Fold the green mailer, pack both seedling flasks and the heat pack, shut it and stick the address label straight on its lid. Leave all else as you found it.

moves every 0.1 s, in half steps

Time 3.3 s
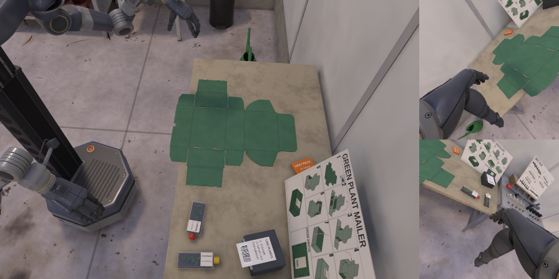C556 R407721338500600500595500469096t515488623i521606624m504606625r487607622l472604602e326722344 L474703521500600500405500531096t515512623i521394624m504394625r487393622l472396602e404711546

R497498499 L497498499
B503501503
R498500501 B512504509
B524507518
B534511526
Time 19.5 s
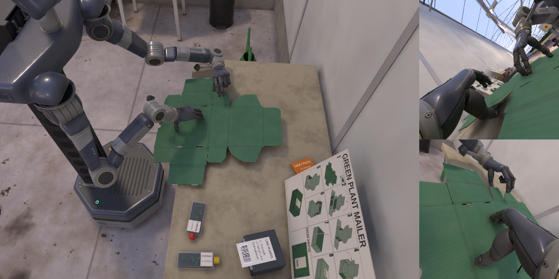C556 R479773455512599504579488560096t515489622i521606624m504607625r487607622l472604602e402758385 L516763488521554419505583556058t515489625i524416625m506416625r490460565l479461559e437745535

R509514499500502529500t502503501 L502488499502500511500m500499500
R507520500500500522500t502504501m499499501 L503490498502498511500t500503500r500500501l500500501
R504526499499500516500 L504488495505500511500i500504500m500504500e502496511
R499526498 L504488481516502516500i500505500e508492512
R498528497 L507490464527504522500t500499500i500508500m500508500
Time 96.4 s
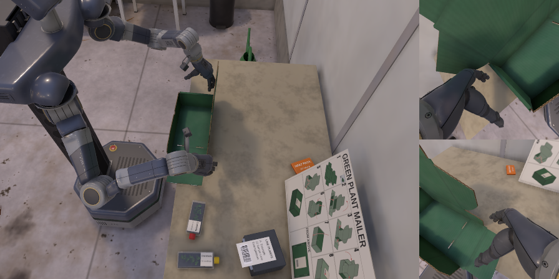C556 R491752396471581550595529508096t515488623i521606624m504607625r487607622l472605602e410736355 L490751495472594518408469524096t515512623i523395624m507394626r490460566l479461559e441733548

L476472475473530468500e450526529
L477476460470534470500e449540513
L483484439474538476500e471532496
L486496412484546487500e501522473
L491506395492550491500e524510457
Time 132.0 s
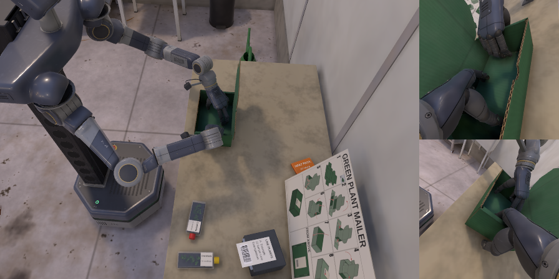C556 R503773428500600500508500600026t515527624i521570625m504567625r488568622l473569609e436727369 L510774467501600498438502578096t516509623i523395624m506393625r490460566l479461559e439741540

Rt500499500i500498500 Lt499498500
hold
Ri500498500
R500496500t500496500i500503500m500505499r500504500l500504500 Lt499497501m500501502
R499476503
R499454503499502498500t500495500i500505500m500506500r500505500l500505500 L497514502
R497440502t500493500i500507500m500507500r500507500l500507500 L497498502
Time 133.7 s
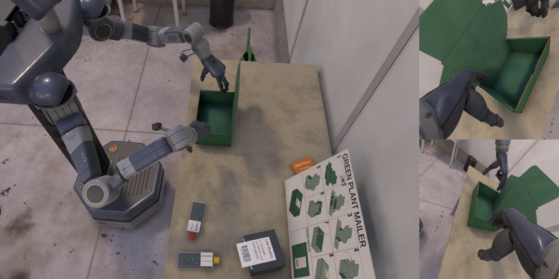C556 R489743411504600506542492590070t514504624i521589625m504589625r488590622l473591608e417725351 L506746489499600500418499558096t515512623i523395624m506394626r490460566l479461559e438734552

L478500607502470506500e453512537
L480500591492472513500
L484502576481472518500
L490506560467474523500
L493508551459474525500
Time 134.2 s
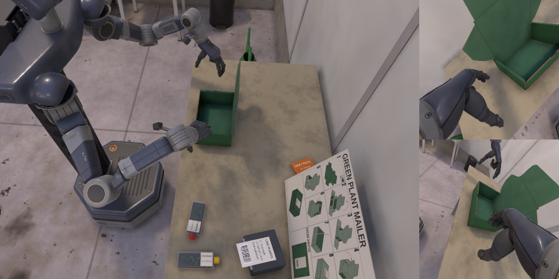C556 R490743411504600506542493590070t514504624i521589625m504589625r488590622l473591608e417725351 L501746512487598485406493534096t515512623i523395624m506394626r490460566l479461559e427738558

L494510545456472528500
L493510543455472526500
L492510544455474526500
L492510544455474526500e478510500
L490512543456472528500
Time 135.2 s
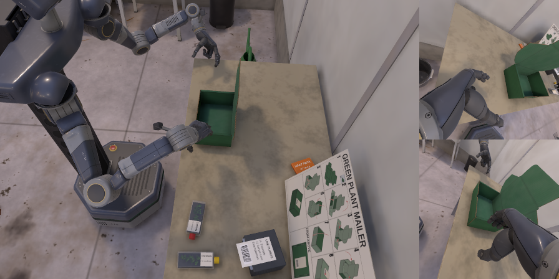C556 R490743412504600506542493590070t514504624i521589625m504589625r488590622l473591608e417725351 L497751533479538410409459504096t515512623i523395624m506394626r490460566l479461559e415747555

L492508520477486513500
L496502505493496505500
hold
L499498498
hold
hold
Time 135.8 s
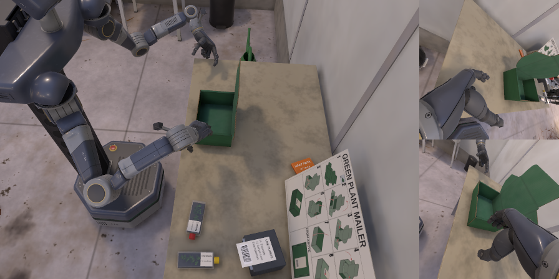C556 R490743412504600506542493590070t514504624i521589625m504589625r488590622l473591608e417725351 L497751535482527405412453503096t515512623i523395624m506394626r490460566l479461559e414748554

R494498499
R494496499
hold
R497498499
hold
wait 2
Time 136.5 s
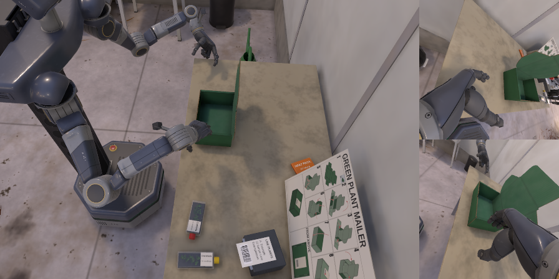C556 R489743412504600506542493590070t514504624i521589625m504589625r488590622l473591608e417725351 L497751535482527405412453503096t515512623i523395624m506394626r490460566l479461559e414748554

B504494501
B512483501
B521471502
L504498488 B527462503
B529460503
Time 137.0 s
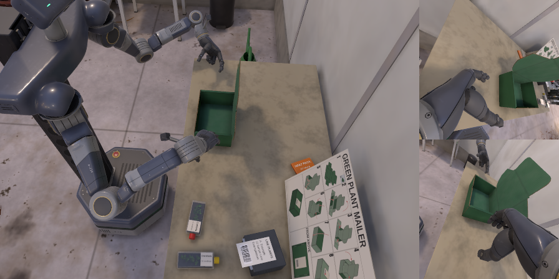C556 R498743398504600506541493591070t514504624i521589625m504589625r488590622l473591608e425725340 L505751522483527405412453503096t515512623i523395624m506394626r490460566l479461559e421748543

B526465503
R493496507500500500500 B518476502
R491494511 B508489501
hold
hold
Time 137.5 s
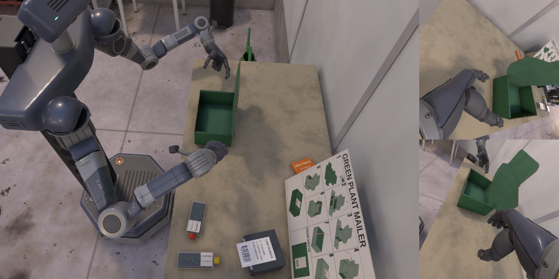C556 R504743390504600506541493591070t514504624i521589625m504589625r488590622l473591608e433725328 L510751514483527405412453502096t515512623i523395624m506394626r490460566l479461559e427748532

hold
hold
hold
hold
hold
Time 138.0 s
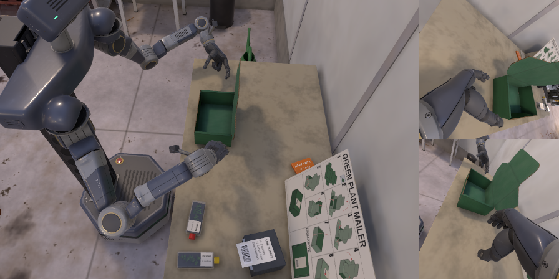C556 R504743390503600506541493591070t514504624i521589625m504589625r488590622l473591608e433725329 L510751514483527405412453502096t515512623i523395624m506394626r490460566l479461559e427748532

hold
hold
hold
hold
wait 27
R487498470498524501500
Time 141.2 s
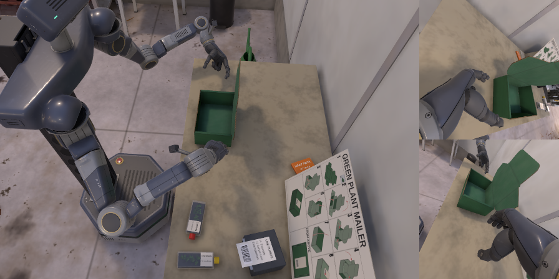C556 R504743390503600506541493591070t514504624i521589625m504589625r488590622l473591608e433725329 L510751514483527405412453502096t515512623i523395624m506394626r490460566l479461559e427748532

R477498441499550503500
R472498430499560503500
R473500432499560503500
R475500432498558504500e439510486
R475500432498558504500e446504488
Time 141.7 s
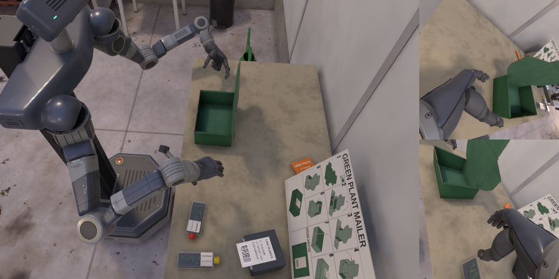C556 R498743372503600504581495558070t514504624i521589625m504589625r488590622l473591608e415730324 L510751514483527405412453502096t515512623i523395624m506394626r490460566l479461559e427748532

R477498431498558504500
R475498432498558504500
R473500432498560504500
R474502433498558504500
R477510438498552504500e472506502
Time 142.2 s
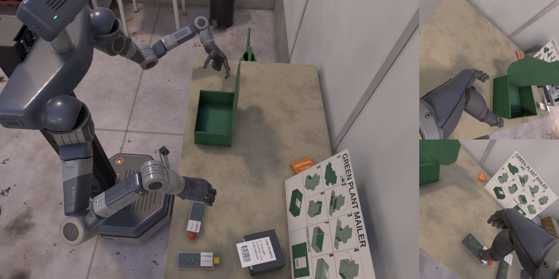C556 R491743354501600501600499506070t514504624i521589625m504589625r488590622l473591608e403733324 L510751514483527405412453502096t515512623i523395624m506394626r490460566l479461559e427748532

R481524448498546504500e473512506
R490552468498528501500e472528519
R500576490e471540532
R504582499e473540535
R504572502
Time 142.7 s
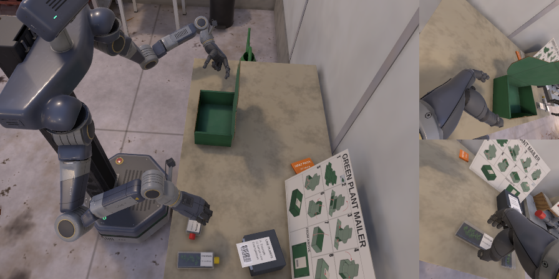C556 R489758346500600500599500484070t514504624i521589625m504589625r488590622l473591608e395740330 L510751514483527405412453502096t515512623i523395624m506394626r490460566l479461559e427748532

R501542502
R500512500
hold
hold
hold
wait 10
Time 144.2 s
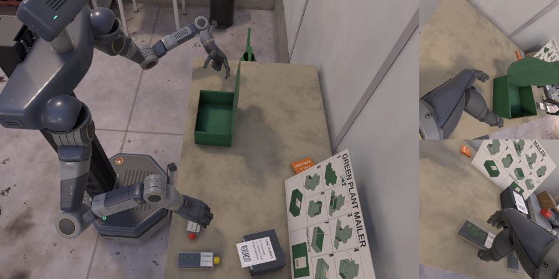C556 R490764346500600500599500484070t514504624i521589625m504589625r488590622l473591608e394743333 L510751514483527405412453502096t515512623i523395624m506394626r490460566l479461559e427748532

R502518499500502500500t501503500i500499500r500498500l500499501
R503536498t501502500i500498500m500499500
R503542498500502500500
R502536499
R500520500
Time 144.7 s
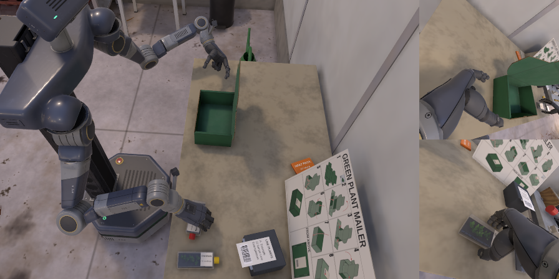C556 R491773346500600500599500483067t515506624i521587625m504588625r488588622l473588609e392746337 L510751514483527405412453502096t515512623i523395624m506394626r490460566l479461559e427748532

R500506500
R499500498
Rt500506500i500495500m500496500r500496500l500498500
Rm500495500
Rt500506500i500495500m500495500r500496500l499499499
Rt500505500i500495500m500495500r500495500l499502499
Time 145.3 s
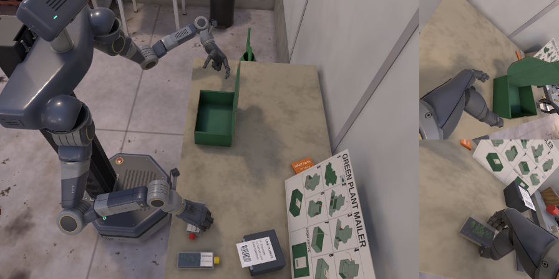C556 R491773346500600500599500483057t515511624i521582625m504583625r488584622l474583611e392747337 L510751514483527405412453502096t515512623i523395624m506394626r490460566l479461559e427748532

Rt500505500i500495500m500495500r500495500l499503498
Ri500495500m500495500r500495500l499503498
Rt499500500i499500500m500501500r500494500l499508498
Rt500509500i500497500m500499500r500496500
Rt501518498i500493499m500497499r500498499l499506498
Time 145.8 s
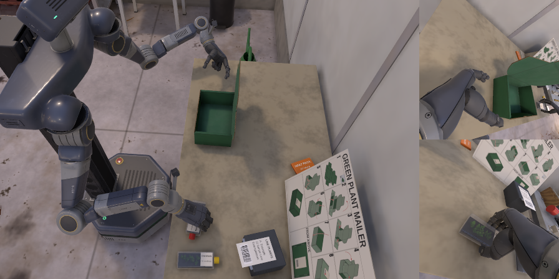C556 R491773346500600500599500483052t515513624i521579625m504580625r488578622l473588609e392747337 L510751514483527405412453502096t515512623i523395624m506394626r490460566l479461559e427748532

Rt501523496i500489498m500495499r500496499l500501500
hold
Rt500522496i500487498m500494499l500498501
Rl500499500
hold
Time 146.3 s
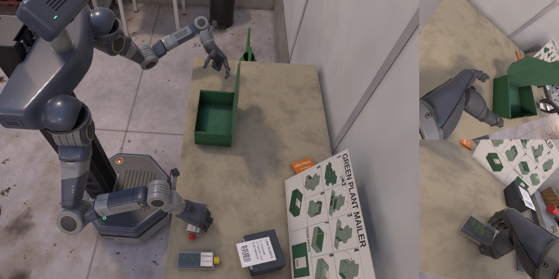C556 R491773346500600500599500483049t516515624i521579625m504579625r487579622l472588610e392747337 L510751514483527405412453502096t515512623i523395624m506394626r490460566l479461559e427748532

Rl500502500
hold
hold
R496476501l500499500
R493446500e512478475
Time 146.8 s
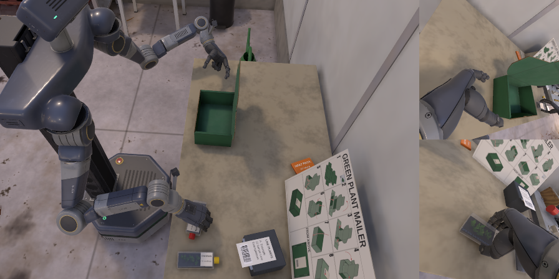C556 R491771346500600500599500483049t516515624i521579625m504579625r487578622l472589609e393746336 L510751514483527405412453502096t515512623i523395624m506394626r490460566l479461559e427748532

R491418501e520466462
R489402502e528458456
R494414523e540462463
R505438550500498500500e554470476
R517462578500496500500e569480487
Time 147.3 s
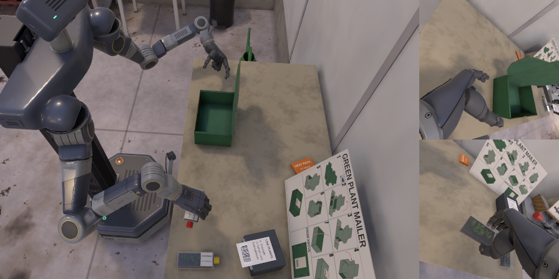C556 R490750351500600500599500484049t516515624i521579625m504579625r487578622l472588609e401737327 L510751514483527405412453502096t515512623i523395624m506394626r490460566l479461559e427748532

R522476596500494500500e581484498
R523486605500494500500e588486508
R523488605500496500500e593484516
R522492606500496500500e595484525
R517494607502496499500e590486536
